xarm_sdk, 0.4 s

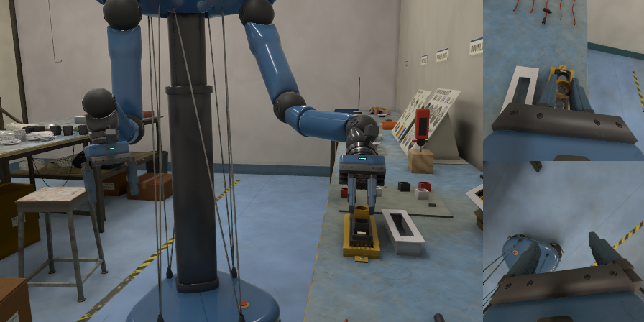R 463 -254 68, 21 9 -97, 42 -91 1, 94. L 748 250 75, 71 -37 -60, -46 -89 0, 27. Base. Camera 1495 -169 330, -96 22 -19, 23 97 -2
right.set_servo_cartesian([463.4, -254.2, 68.1, 179.6, -13.5, 25.1])
right.set_gripper_position(850)
left.set_servo_cartesian([748.0, 250.0, 75.3, 179.5, -53.2, -27.1])
left.set_gripper_position(246)
base.move(0.0, 0.0, 0.0)

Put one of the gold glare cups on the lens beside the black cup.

left.set_servo_cartesian([748.3, 250.5, 66.7, 179.5, -53.2, -27.1])
left.set_gripper_position(211)
base.move(0.1, -0.2, 0.0)
